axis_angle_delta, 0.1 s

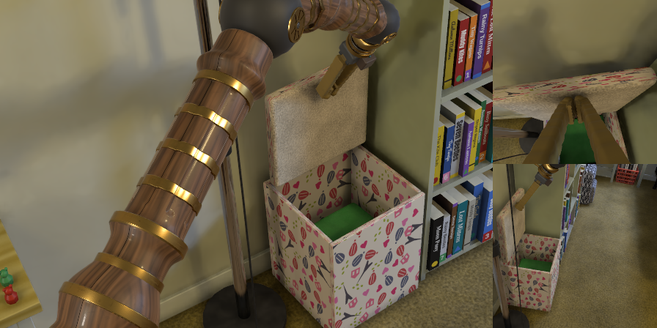R 1088 574 682, 7 55 -83, 99 -12 0, 0. Camera -40 -595 1832, 45 62 -65, 76 -64 -9

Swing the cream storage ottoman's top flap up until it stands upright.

position: -0.2 -1.9 0.2; rotation: 0.99 -0.16 -0.02 0.6; gripper: 4.3
